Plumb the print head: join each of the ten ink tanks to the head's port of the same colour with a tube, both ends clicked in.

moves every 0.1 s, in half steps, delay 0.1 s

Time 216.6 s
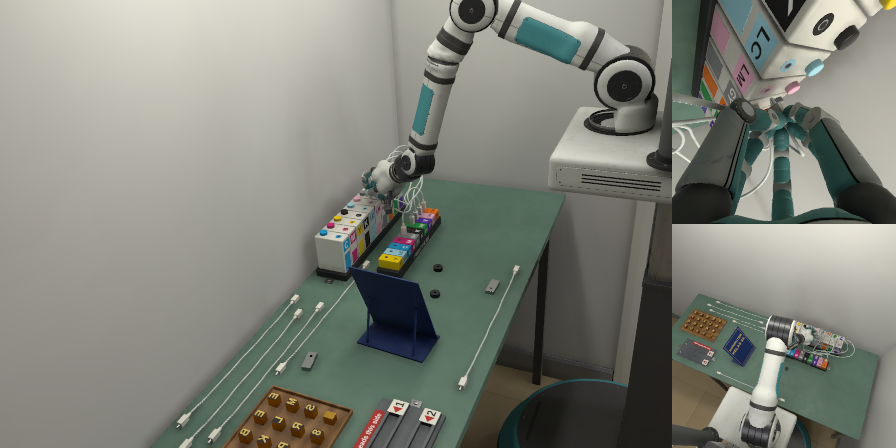C530 R505709659452557566467418547005t500490641i512495649m509506643r492506643l488495649e570578605

R502506499501500502500
R501514497504500503500
R503516496504500503500
R504514500504500503500
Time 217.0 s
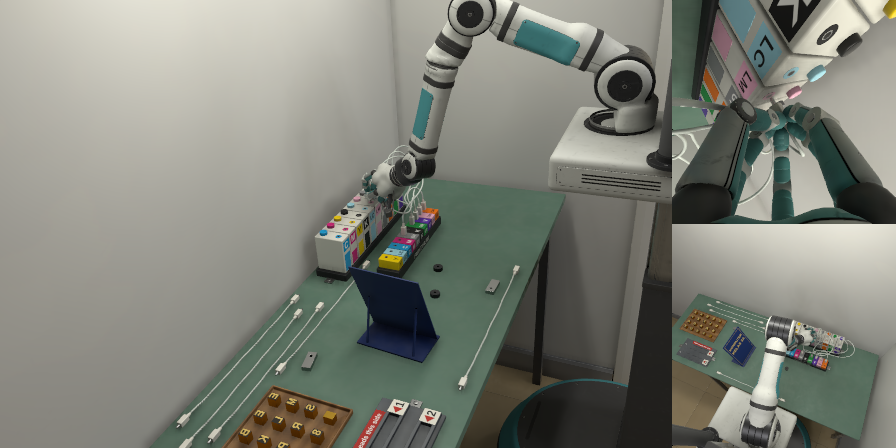C530 R505711658451556567468417546005t500490641i512495649m509506643r492506643l488495649e569580605

R504512500
R506514499501500502500l526509482
R506512499501500502500t500501500m489490492
Rt500501500
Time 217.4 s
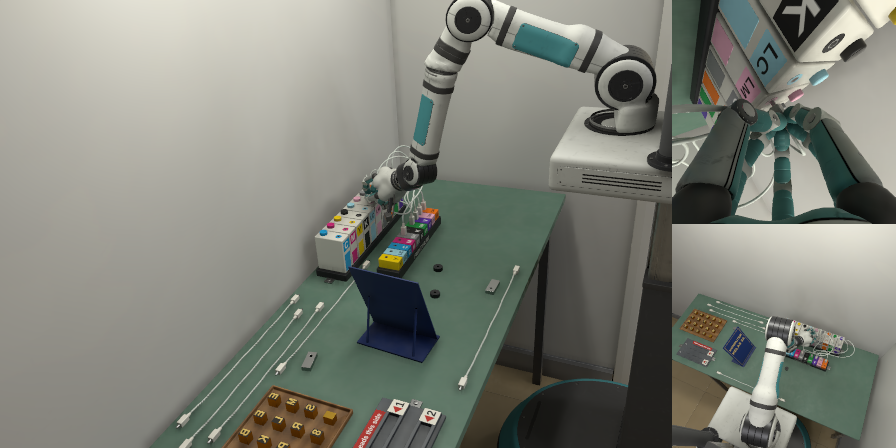C530 R505713658450553569470415543005t500491640i512496649m509507643r492508643l488496649e568583605

Rr510490492
hold
R506510499t500503498i472509480m487486488r512487489l529509479
R508516498500500500500t500508495i466511472m483481482r516481482l536511471
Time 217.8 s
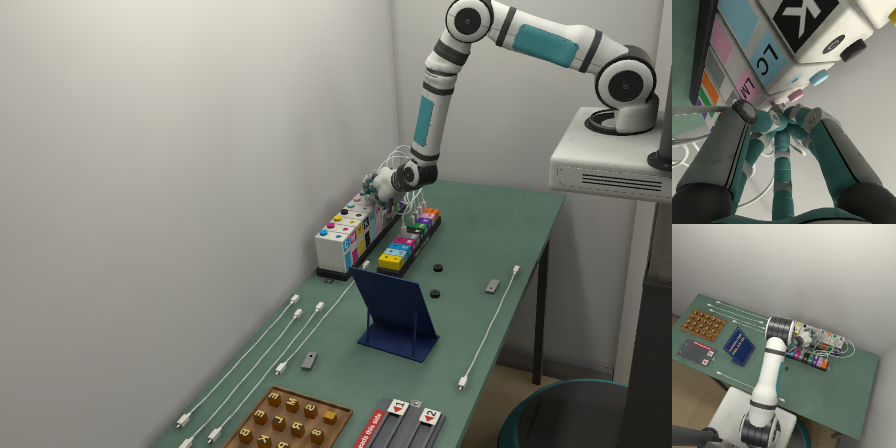C530 R505713658450552569470415543005t500492640i512497649m509507644r492508643l488497649e568584605

R510524497t500509494i465511471m482480481r517480481l537511469
R510526497502500499500
R512530496502500499500
R513532496500500500500t500503499i465511471
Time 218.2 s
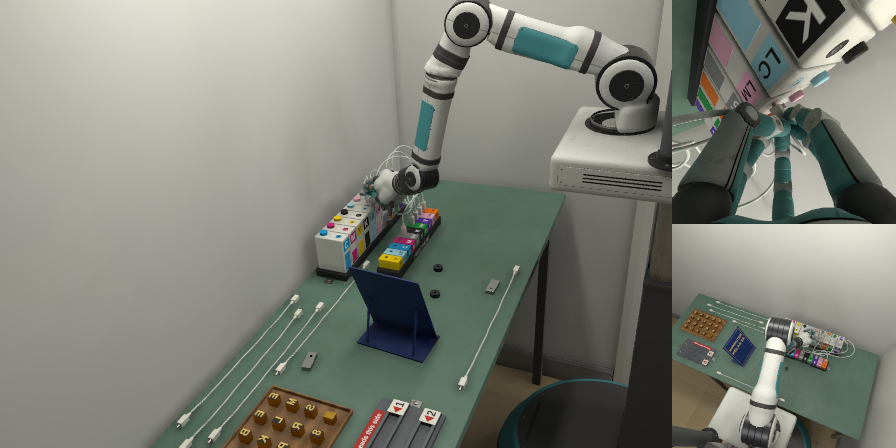C530 R505714658449549571472413540001t500498636i511497648m509508644r492508643l489497649e567586605

R512528496l538511470
Ri464510471m482479480l539511470
R512526496i464510471m482478480r518478481l540511472
Rr518478480l541511471
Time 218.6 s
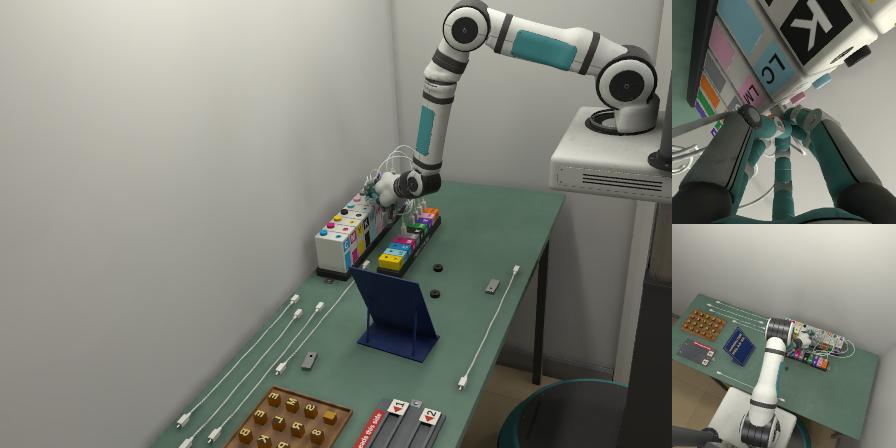C530 R506715658448546572474411539000t500499636i512498648m509509644r492509644l489498650e566588604

Rt500502499i463510470m481477479l542511470
Ri462510470r518477479l543511469
R508524498i461510470
R504514503488498490500i459510470l543511468
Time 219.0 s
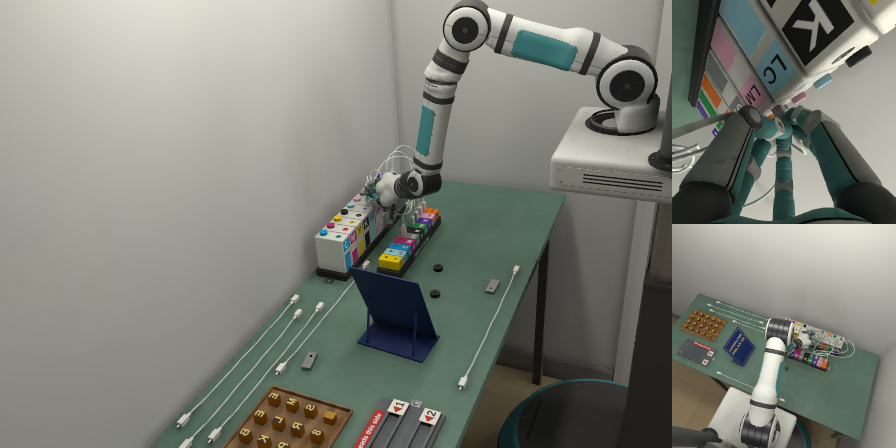C530 R506715658448547572474412539001t500500636i512499649m509509645r493510645l490499651e566588604

R499504507484498486500i458510470m480475477r517475478l544511468
R496494509488500490500t500502499
R492490511494500496500t500502499i458512470m480477478r517477479l544512468
R494492510t500498501i468510478m485484485r513484485l533510477
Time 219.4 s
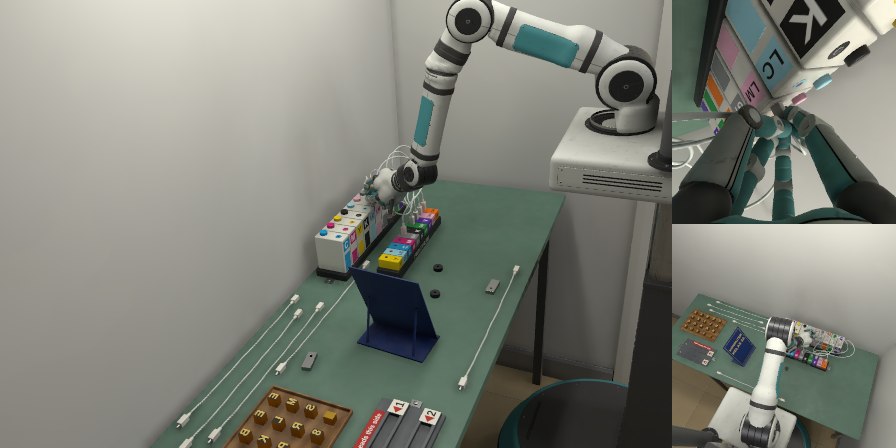C530 R506714658451555568469416545000t500499637i511497651m508507645r493507645l489497652e568584605

Rt500489506i490503490m495498496r504498496l509503493
Rt500483509i507498496m502508501r497507501l493498496
Ri507499494m504510502r496510502l489497496
R498494505t500486507i507499495m504511503r496511503l493498493
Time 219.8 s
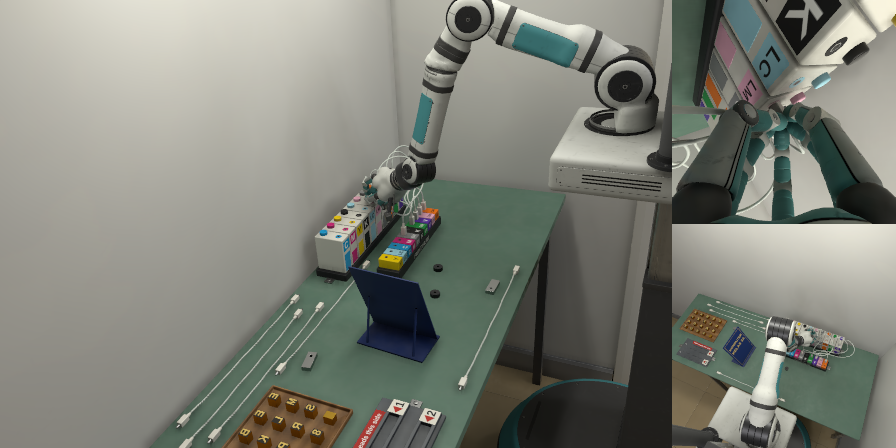C530 R505714659451556567468417545007t500489642i514495648m509508644r491508644l486495650e568583605

Rt500491504i504499499m503510503r497510503
Rt500493503m501503501r499504501l500500499
R504498503i500500502m500499500r500499500
R510492493
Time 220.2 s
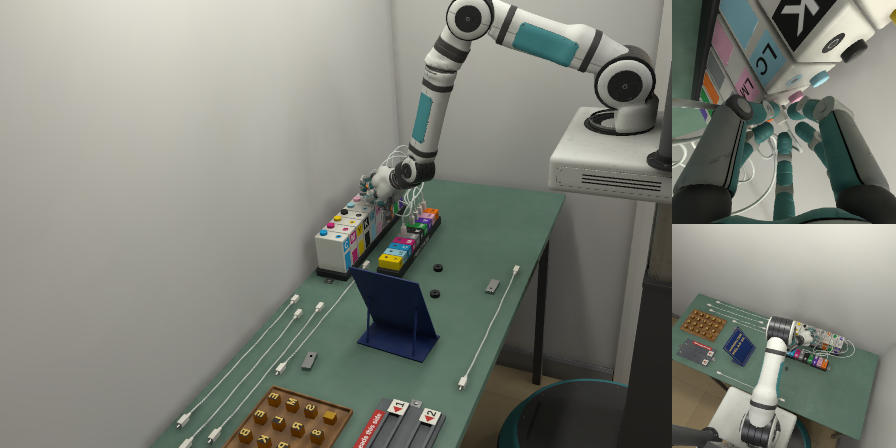C530 R505713659451555567468417545027t500478647i519494646m512518647r488518647l481494645e568582605

R517482480t500496501i502499501m501501500r499500500l498500501
R529468465t500500499
R535462458t500502499i502499500
R524474472
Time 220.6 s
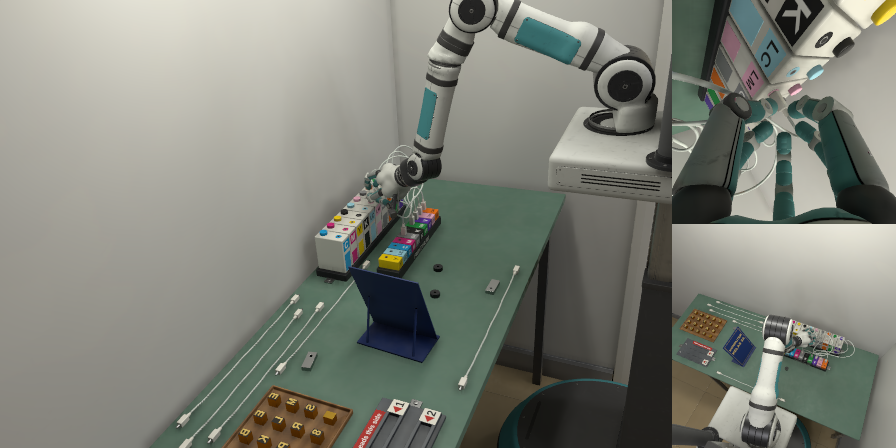C530 R509708653451555567468417545029t500476648i520493647m512518647r487517647l480494647e570578603

R510492493
hold
hold
R514470493
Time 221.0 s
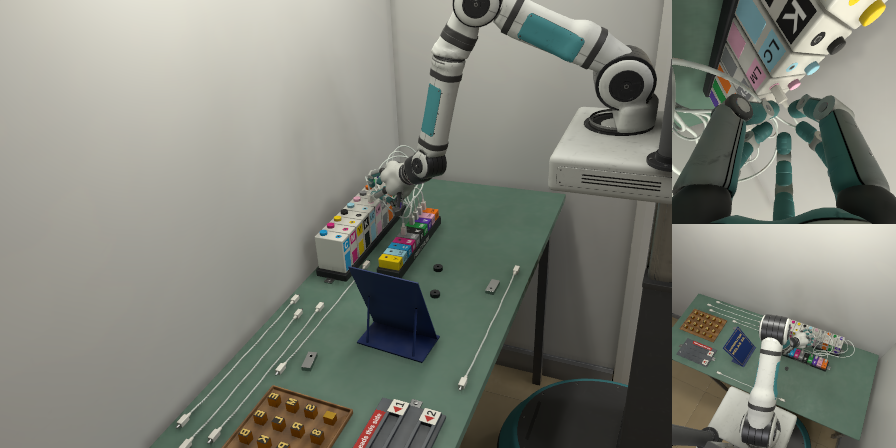C530 R511706651451555567468417545028t500478647i520493647m513518647r487518647l479494647e571574600

R525440487
R531428487
R529430487
R528432488
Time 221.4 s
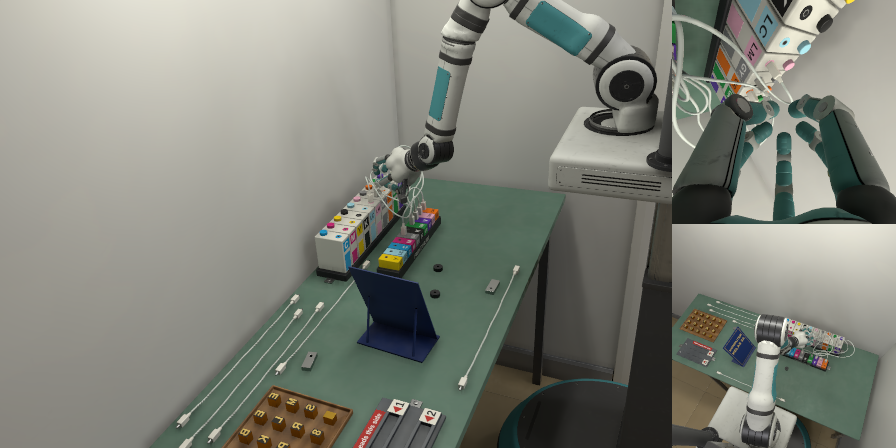C530 R516694648451555567468417545028t500478647i520493647m513518647r487518647l479494647e577565598

R526438489
R517462494
R508488498
hold
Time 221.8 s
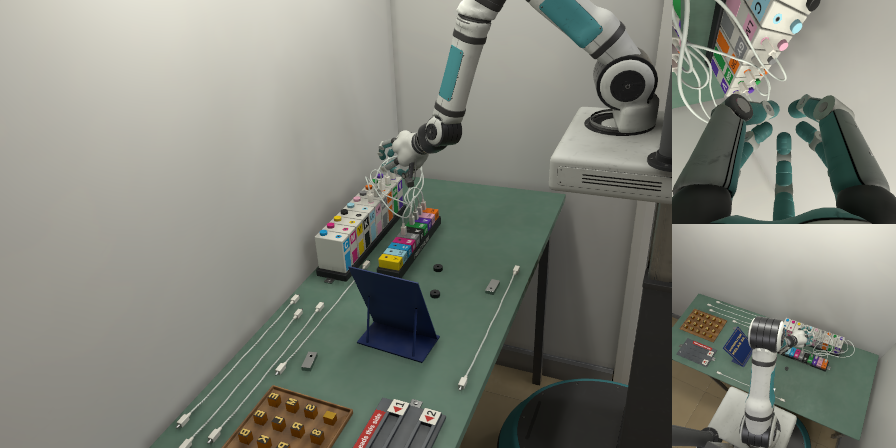C530 R520684646451555567468417545028t500478647i520493647m513518647r487518647l479494647e586554594

hold
hold
B500506500
B501516501
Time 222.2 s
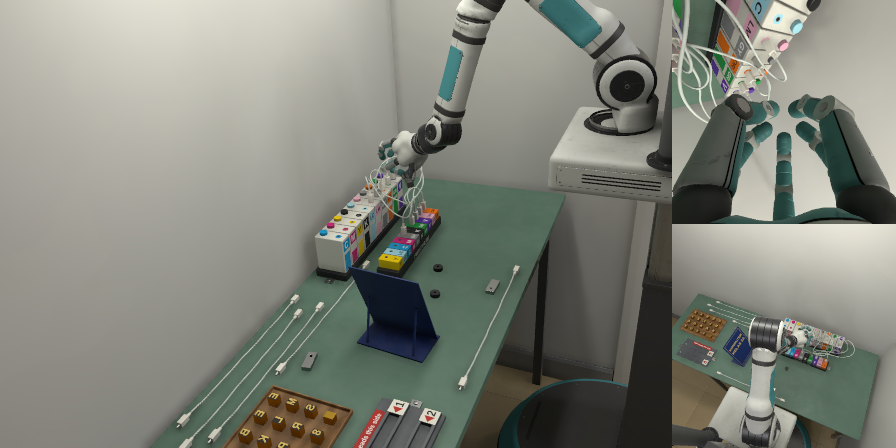C530 R519684646451555567468417545028t500478647i520493647m513518647r487518647l479494647e586554594

B503527501
B504536501
B505545502
B505552502
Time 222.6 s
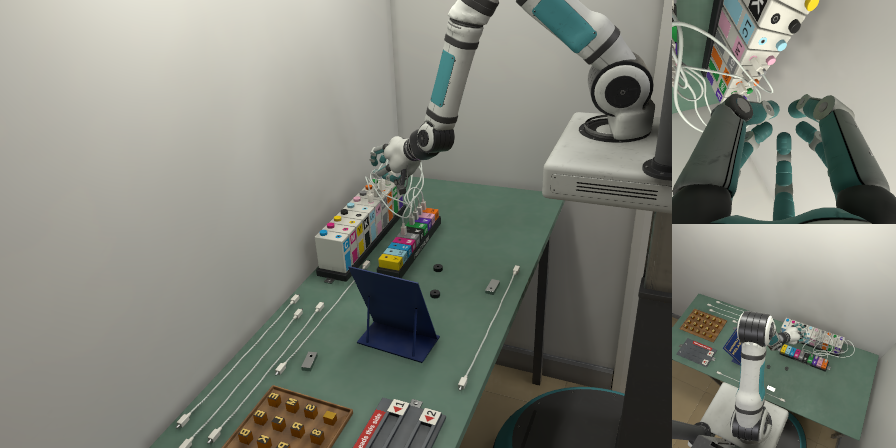C530 R512684635450555567468417545028t500478647i520493647m513518647r487518647l479494647e580554585

B505557502
B506560503
B506561503
B506560502
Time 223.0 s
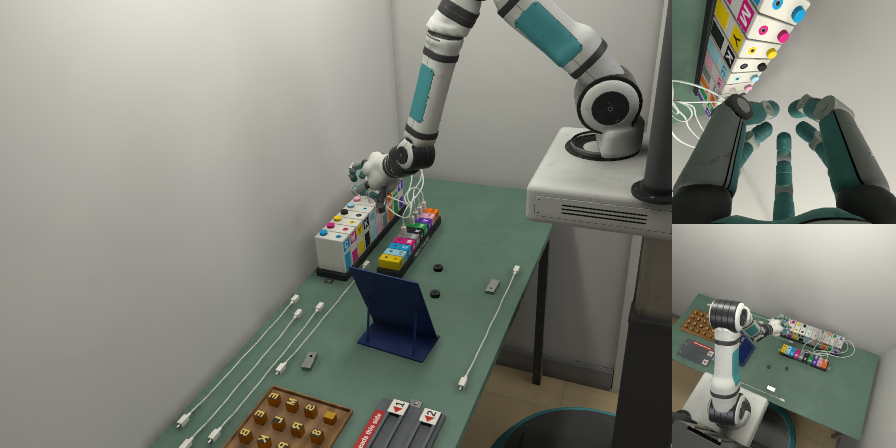C530 R499684615450555567468417545028t500478647i520493647m513518647r487518647l479494647e566554564

B506557502
B505552503
B504546502
B504538501
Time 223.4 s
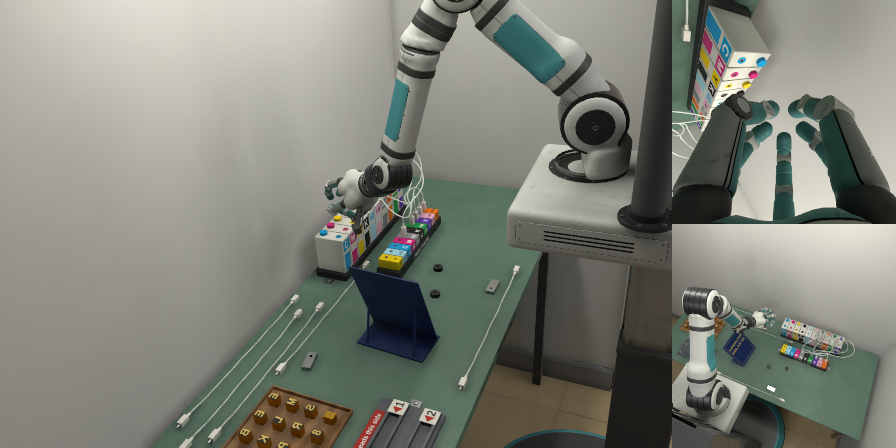C530 R482684590450555566468417545028t500478647i520493647m513518647r487518647l479494647e551554542

B503528501
B502518501
hold
hold
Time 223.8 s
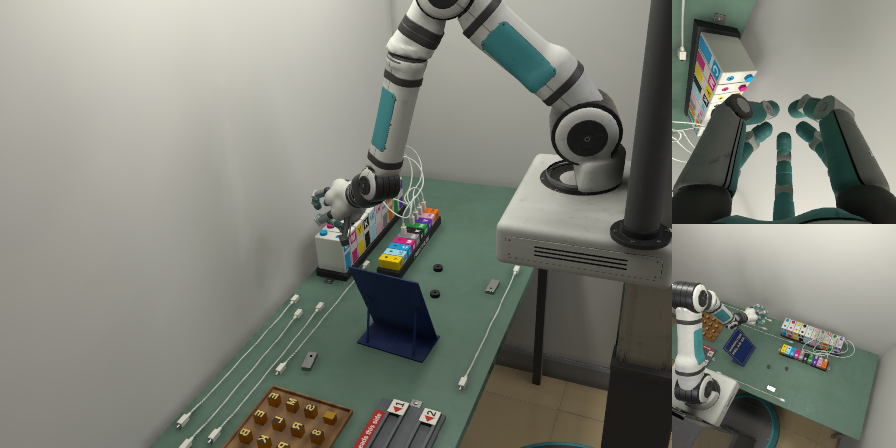C530 R476684581449555566468417545028t500478647i520493647m513518647r487518647l479494647e544554531

hold
hold
hold
hold
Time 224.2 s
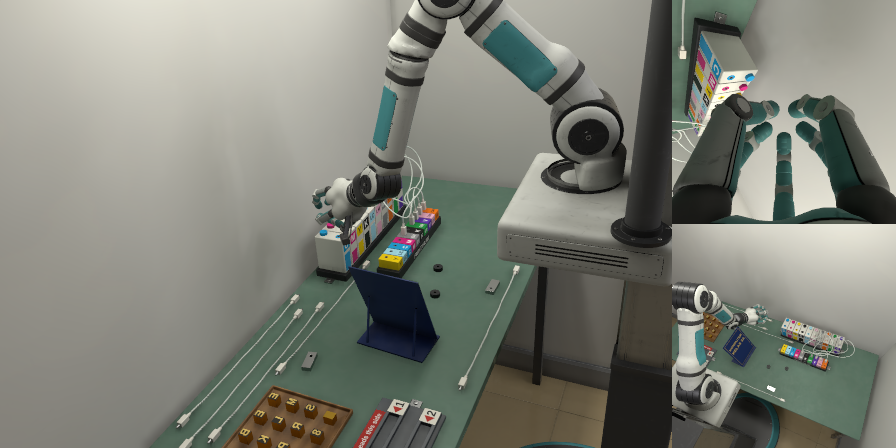C530 R476684581449555566468417545028t500478647i520493647m513518647r487518647l479494647e544554531

hold
hold
hold
R493502486494502501500
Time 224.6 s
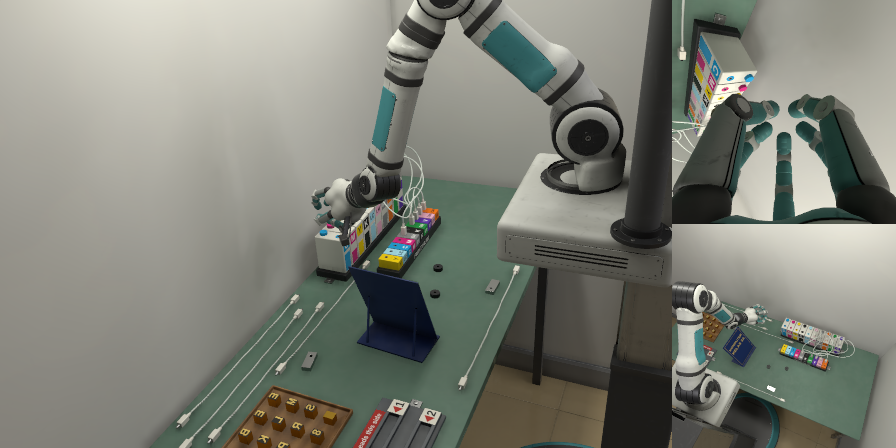C530 R476684581449555566467417545028t500478647i520493647m513518647r487518647l479494647e544554531

R484508470487502504500
R481514469478504506500
R483518475471508505500
R487518477468510507500
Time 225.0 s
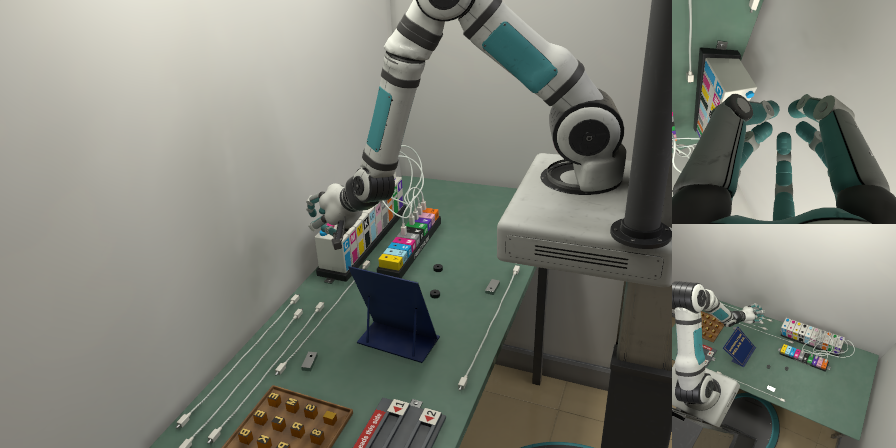C530 R472687575450562560471422556028t500478647i520493647m513518647r487518647l479494647e543554529

R488518479468510507500
R488518479467510505500
R489518481467510505500
R489516481469512504500
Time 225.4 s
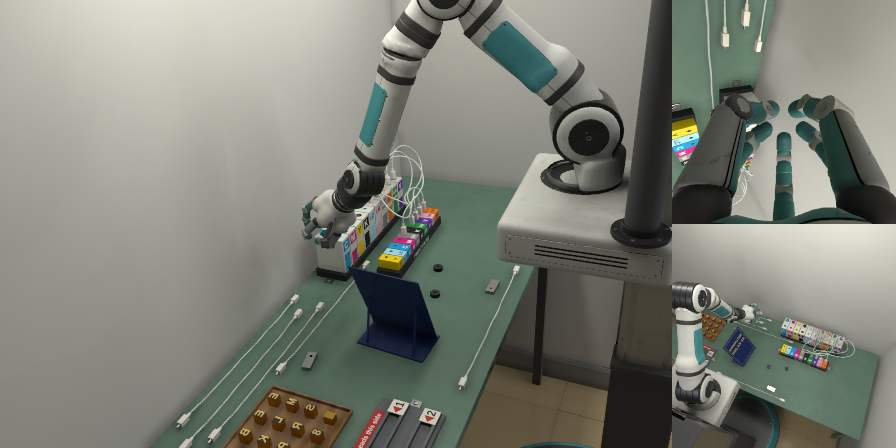C530 R469692570451573548480437575028t500478647i520493647m513518647r487518647l479494647e544554530

R489516481468512502500
R489516481468512502500
R490518483470512501500
R487518482468508498500
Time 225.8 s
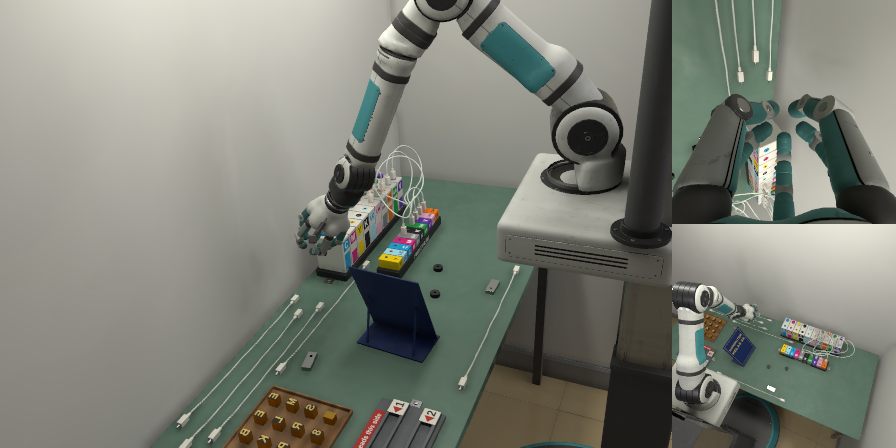C530 R466696565454582533489457590028t500478647i520493647m513518647r487518647l479494647e543555531

R486520480465504497500
R485524478466500494500
R484524476465498492500
R484522476465500492500
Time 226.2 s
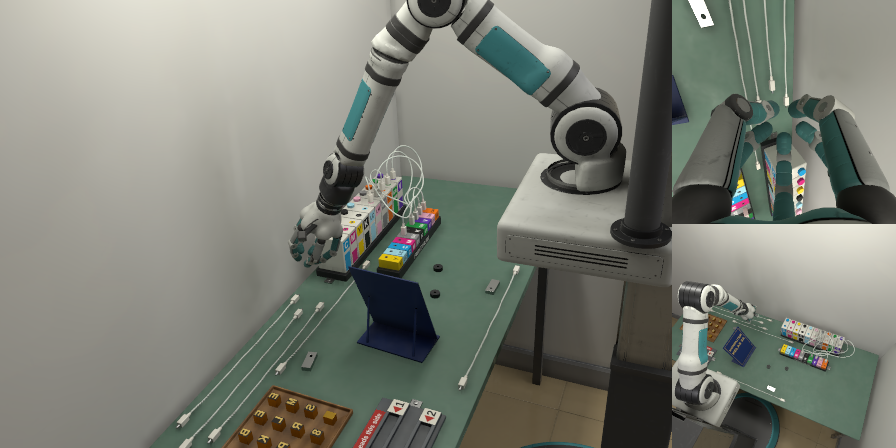C530 R462702559458590513490482598028t500478647i520493647m513518647r487518647l479494647e541558535

R486520480466504494500
R487520482466508494500
R489518481468510493500
R490518483467512491500
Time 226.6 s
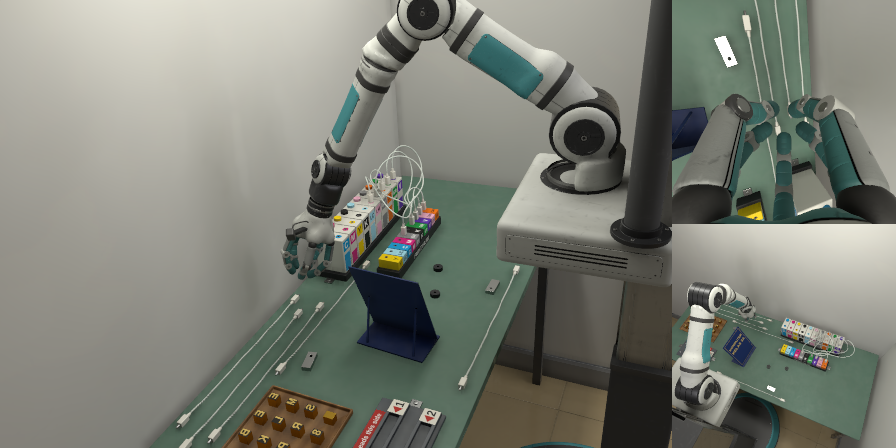C530 R459707554463592490495508600028t500478647i520493647m513518647r487518647l479494647e537564540

R490518483467514491500
R490520483469514490500
R488520484471514490500
R487522482471512490500
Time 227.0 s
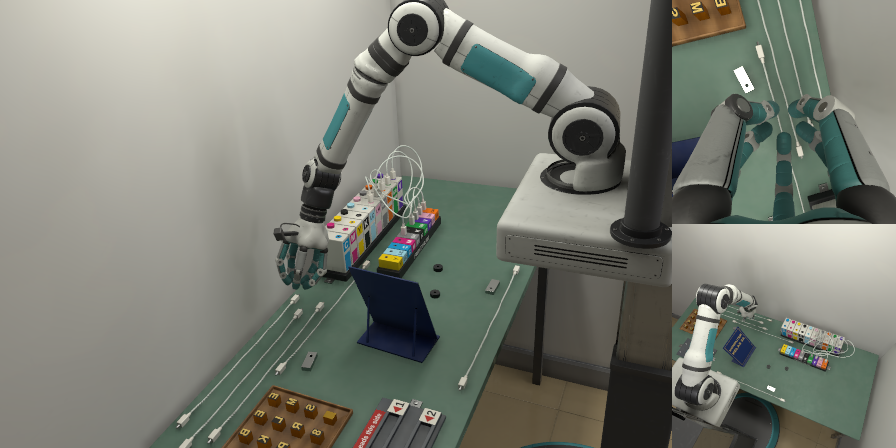C530 R456711550468591474505529595028t500478647i520493647m513518647r487518647l479494647e533572544

R488522479468512489500
R488524479468510489500
R488528479470510488500
R488532479469510486500
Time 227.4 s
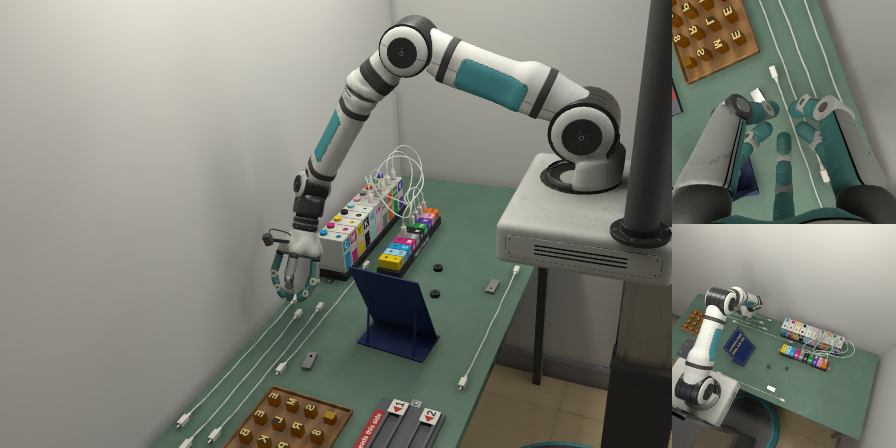C530 R453717544474584453518552584028t500478647i520493647m513518647r487518647l479494647e528583548

R487536477472508487500
R486546476482504491500
R488550475492502497500
R495532485
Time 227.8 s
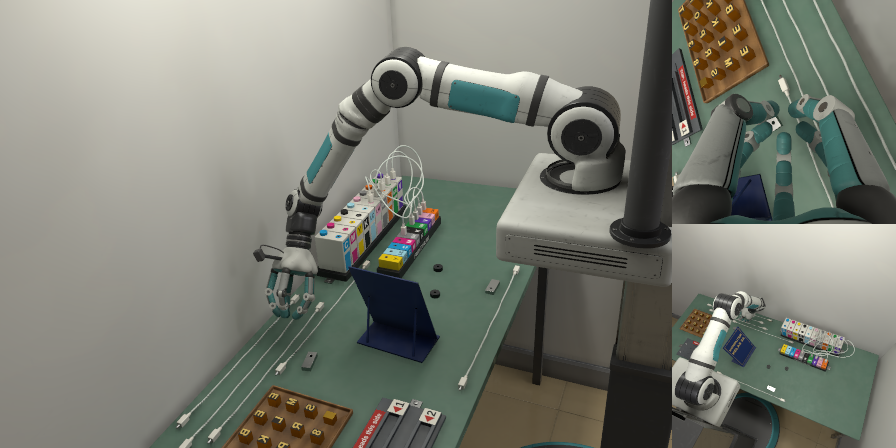C530 R449727538479578441527563573028t500478647i520493647m513518647r487518647l479494647e524598550

R502508495
hold
hold
R496516482500494500500
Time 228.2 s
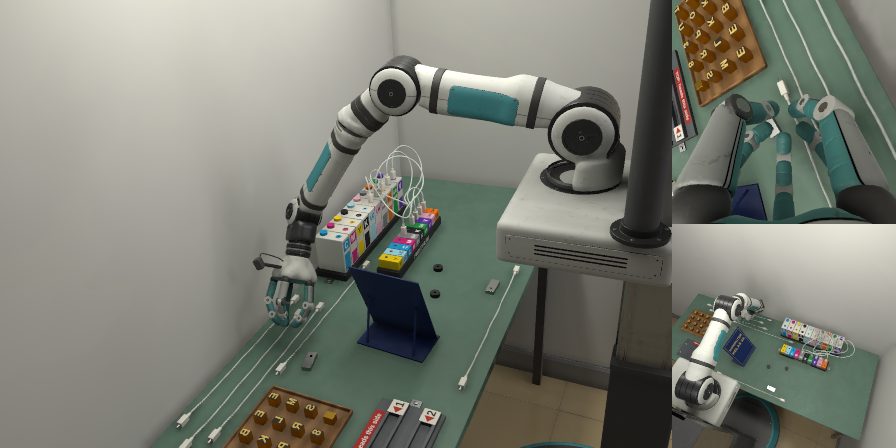C530 R449730537478577440527564572028t500478647i520493647m513518647r487518647l479494647e522602549

R490534465500490500500
R486542458500488500500
R487540460501488502500
R489540459501488502500
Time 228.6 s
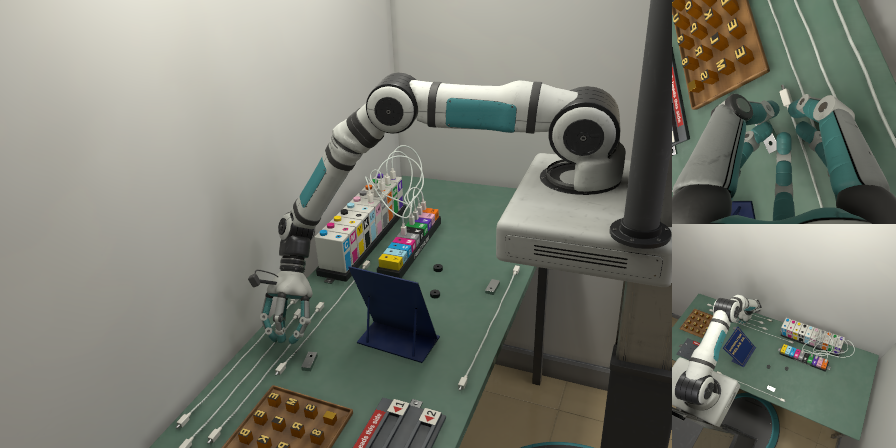C530 R446736530482577439523564574028t500478647i520493647m513518647r487518647l479494647e520609546

R490540460500490500500
R494542474
R498544490
R501536497
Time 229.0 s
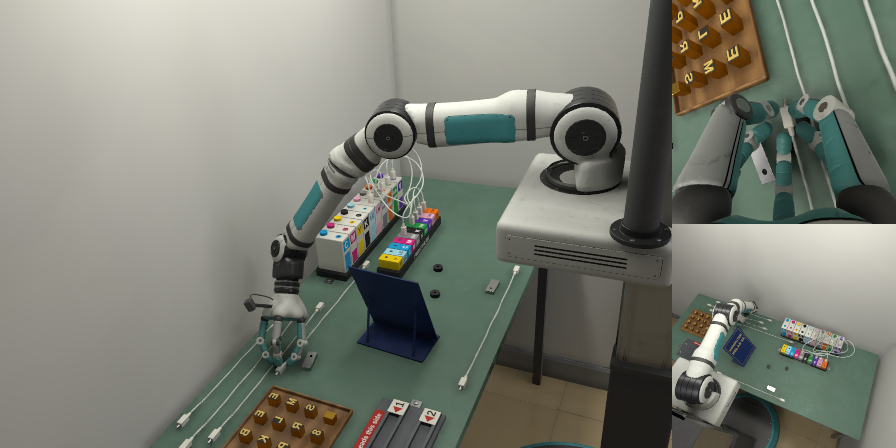C530 R444747522486577438518563575025t500478647i520493647m512516646r487515646l479494647e518621542

R505534496r500505502
R505532491m504509505r499509504
Rt500503500i498501500m503509506r502510505l502500500
R506526488t500506500i495502500m501507506r504508505l505501500
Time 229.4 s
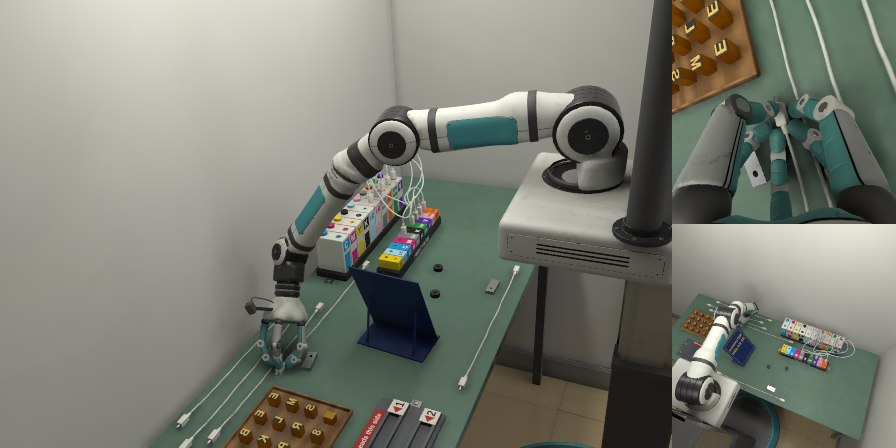C530 R443749524485578439518563576016t500478647i520493647m509506641r486506642l479494647e518625542

Rt500506500i495502500m500506506r504508505l506502500
Rt500501499i494502499m502510505r504507504l506502499
Ri494502499r505507504l507503498
R507524486497498499500i494502499r505506504l508504498
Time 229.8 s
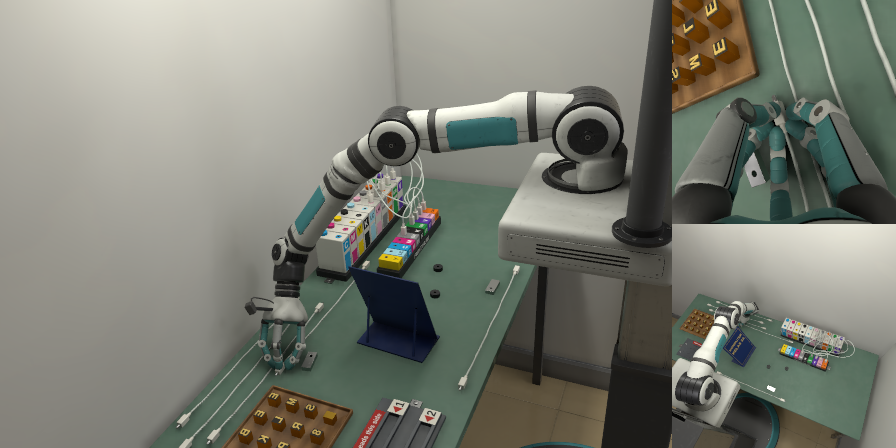C530 R443749524485578439518563576011t500480648i516494647m508504642r488503642l482493648e518625542

R507524486t500502499i494503499
Ri493503499r504506504l507505498
Ri492504498r505505503l508505498
Ri496503498r505505503l508506498
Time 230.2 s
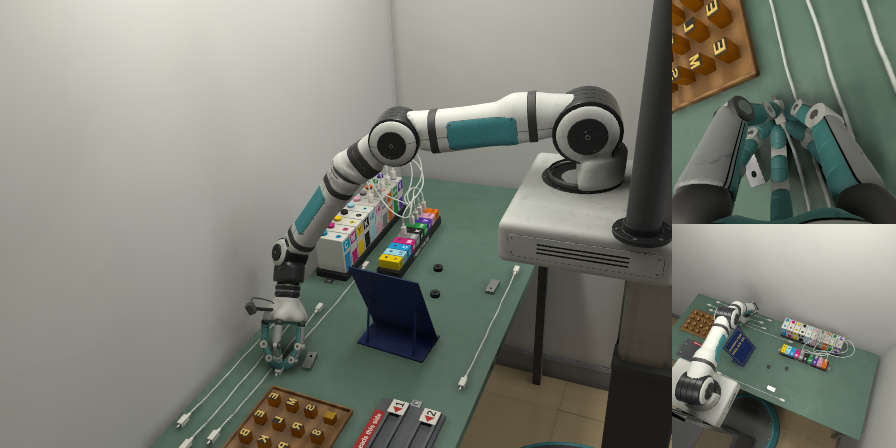C530 R443749524485578439517563576010t500480647i514494649m508504642r491502643l485492649e518626542

Rr505504503l509506497
Rr502508503l511507499
Rl512508499
Rl513509497
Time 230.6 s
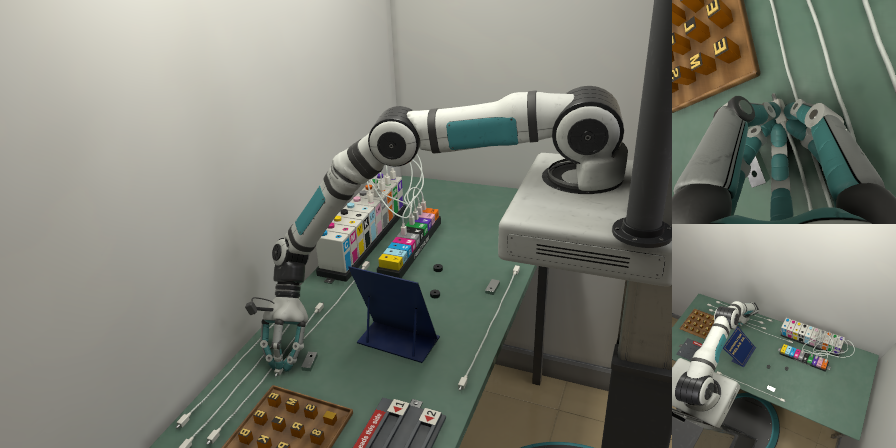C530 R443749524485578439517563576009t500480647i515493649m509504642r491502644l488491652e518625542

Rt500504498i491504495m500507503r505504501l511509493
Rt500509496i484507491m495501500r509498497l518512488
Rt500514493i477509485m491496495r513492492l525515481
Rt500514492i476509484m491495494r514491490l527515480
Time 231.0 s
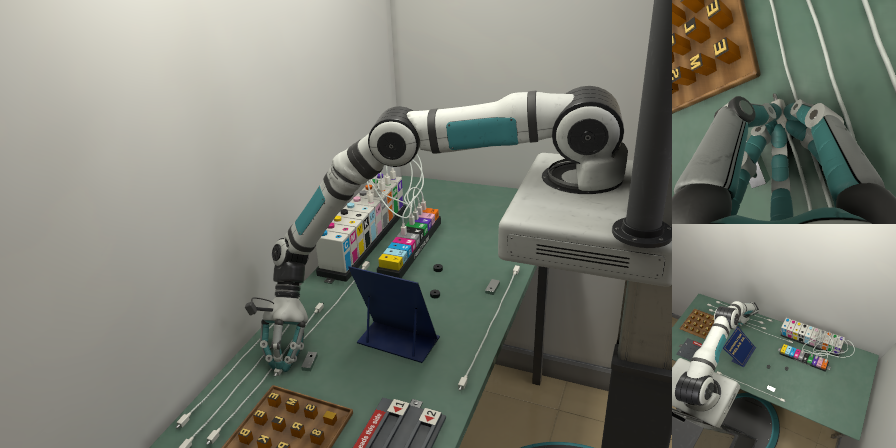C530 R443749524485578439517563576008t500482646i514494649m508504642r491502643l490491651e518626542

R505522487t500512494i479508487m492497496r512493493l523514484
R506512488t500507497i485506491m496501500r509498497l517511489
R506498488t500504499i489505494m498504502r507500499l514510492
R506480488i488505493m497503501r507499498l515510491
R506466490t500503498i485505492m496500499r508497496l517510491
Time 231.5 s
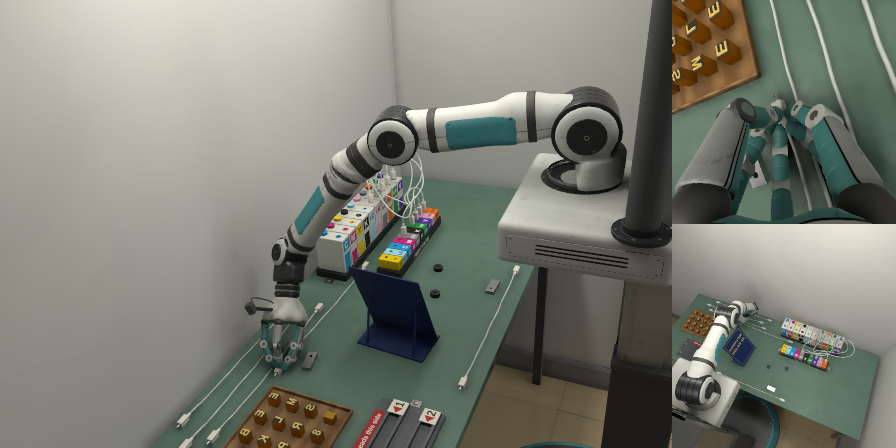C530 R443749523486578439517563576007t500485645i514495649m509506643r492504645l490493651e518624542

R505472497t500504498i484504491m494497498r509494495l519509491
Rt500505498i482504490m493496497r509493494l520509490
R504496503t500505498i481505489m493495496r510492493l521510488
Rt500505497i480505488m492494494r511490491l523510486
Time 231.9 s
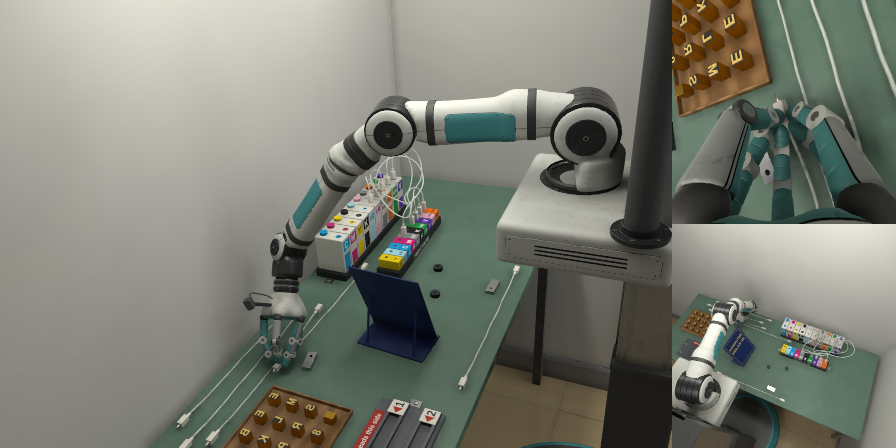C530 R444744521486577438517563576006t500488644i515497649m509508644r492505646l490495652e518619541

Rt500505497i478506487m491493494r512489491l525510486
Rt500506497i477506486m490492493r512488490l526511485
R499498503500508500500t500506496i476506485m490491492r513487488l528511483
R491500509500520500500t500507496i475507484m489490491r513486487l529511482
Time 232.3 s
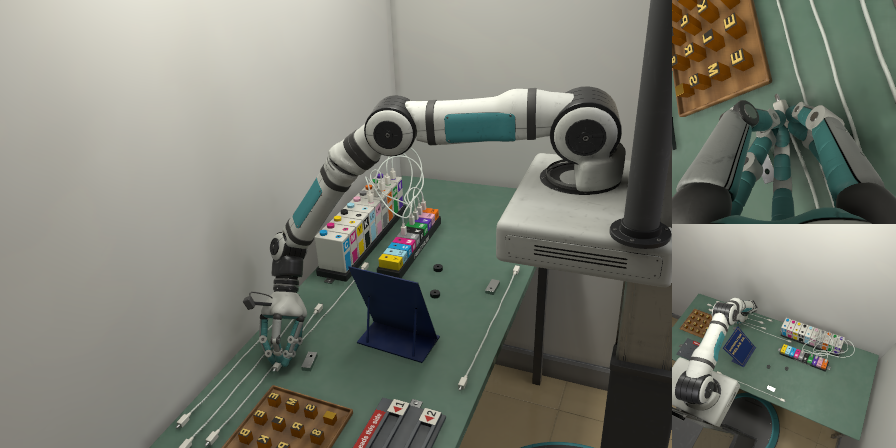C530 R444744522486577438517563575005t500490643i514497649m509507644r493506646l491495652e518619541

R484500512501528502500i474507484
R482500513501530502500l529511482
R482498513500530500500
R482498513500532500500
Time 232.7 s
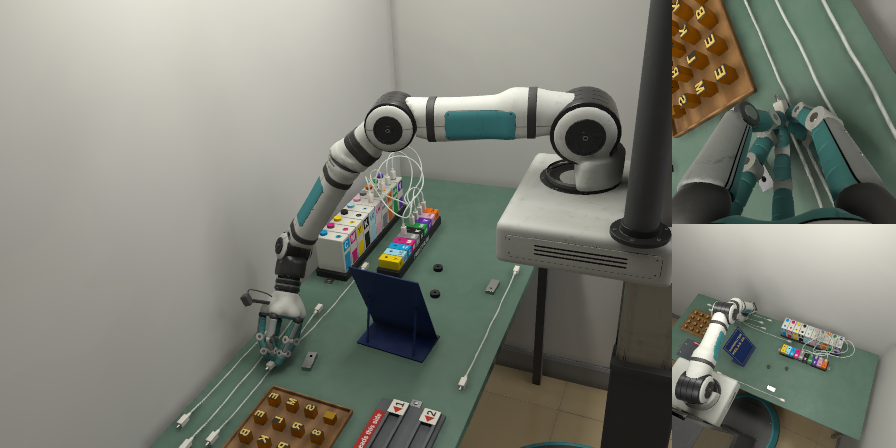C530 R440745524476577441529563572004t500490643i514497649m509507644r493506646l491495652e518617542

R486506509500524500500i474507483r513485487
R496516502500510500500
R501516502t500505497i477506485m490491492r512488489l526510484
R503508501t500498500i489502491m495499497r505497495l512505492
